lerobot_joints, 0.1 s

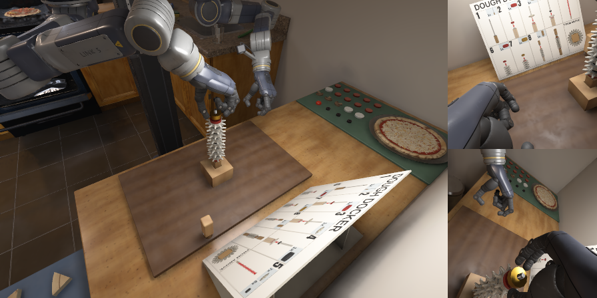R joints 26 92 -74 76 106 -74 -30, 520 -11 282, 0 -1 -100, 17 98 -1, 34, tips 15 22 124, 24 72 125, 6 72 125, -10 40 66, -21 39 60. L joints 79 80 -100 120 63 -44 56, 440 192 158, 0 -41 -91, -100 0 0, 30, tips 16 -16 107, 16 -78 108, 6 -44 74, -10 -40 66, -22 -39 59. Torso joints 585. Base. Camera 878 -225 584, -57 39 -72, 55 84 2
{"right_j1.pos": 25.8, "right_j2.pos": 91.7, "right_j3.pos": -74.3, "right_j4.pos": 75.9, "right_j5.pos": 105.8, "right_j6.pos": -73.5, "right_j7.pos": -30.2, "right_grip.pos": 36, "right_thumb_x.pos": 15.1, "right_thumb_y.pos": 22.3, "right_thumb_z.pos": 124.2, "right_index_x.pos": 23.5, "right_index_y.pos": 71.7, "right_index_z.pos": 125.4, "right_middle_x.pos": 6.4, "right_middle_y.pos": 71.6, "right_middle_z.pos": 125.0, "right_ring_x.pos": -10.1, "right_ring_y.pos": 40.1, "right_ring_z.pos": 66.1, "right_little_x.pos": -21.4, "right_little_y.pos": 38.7, "right_little_z.pos": 59.5, "left_j1.pos": 79.5, "left_j2.pos": 80.3, "left_j3.pos": -100.5, "left_j4.pos": 120.2, "left_j5.pos": 63.0, "left_j6.pos": -44.4, "left_j7.pos": 56.1, "left_grip.pos": 31, "left_thumb_x.pos": 16.1, "left_thumb_y.pos": -16.2, "left_thumb_z.pos": 107.0, "left_index_x.pos": 16.2, "left_index_y.pos": -77.8, "left_index_z.pos": 107.6, "left_middle_x.pos": 6.0, "left_middle_y.pos": -43.6, "left_middle_z.pos": 74.2, "left_ring_x.pos": -9.7, "left_ring_y.pos": -40.5, "left_ring_z.pos": 66.0, "left_little_x.pos": -21.6, "left_little_y.pos": -39.4, "left_little_z.pos": 59.2, "t1.pos": 585.2, "forward.pos": 0.0, "left.pos": 0.0, "turn_left.pos": 0.0}

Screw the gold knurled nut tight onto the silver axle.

{"right_j1.pos": 17.7, "right_j2.pos": 90.8, "right_j3.pos": -71.2, "right_j4.pos": 60.3, "right_j5.pos": 113.6, "right_j6.pos": -88.5, "right_j7.pos": -59.0, "right_grip.pos": 36, "right_thumb_x.pos": 15.4, "right_thumb_y.pos": 22.5, "right_thumb_z.pos": 124.3, "right_index_x.pos": 23.5, "right_index_y.pos": 71.6, "right_index_z.pos": 125.4, "right_middle_x.pos": 6.4, "right_middle_y.pos": 71.5, "right_middle_z.pos": 124.9, "right_ring_x.pos": -10.2, "right_ring_y.pos": 40.1, "right_ring_z.pos": 66.1, "right_little_x.pos": -21.0, "right_little_y.pos": 39.1, "right_little_z.pos": 59.3, "left_j1.pos": 79.5, "left_j2.pos": 80.5, "left_j3.pos": -100.2, "left_j4.pos": 120.3, "left_j5.pos": 63.4, "left_j6.pos": -44.5, "left_j7.pos": 56.1, "left_grip.pos": 31, "left_thumb_x.pos": 15.7, "left_thumb_y.pos": -16.1, "left_thumb_z.pos": 106.9, "left_index_x.pos": 15.8, "left_index_y.pos": -78.1, "left_index_z.pos": 107.7, "left_middle_x.pos": 6.0, "left_middle_y.pos": -43.7, "left_middle_z.pos": 73.4, "left_ring_x.pos": -9.8, "left_ring_y.pos": -40.5, "left_ring_z.pos": 65.4, "left_little_x.pos": -21.5, "left_little_y.pos": -39.3, "left_little_z.pos": 59.3, "t1.pos": 583.8, "forward.pos": 0.0, "left.pos": 0.0, "turn_left.pos": 0.0}
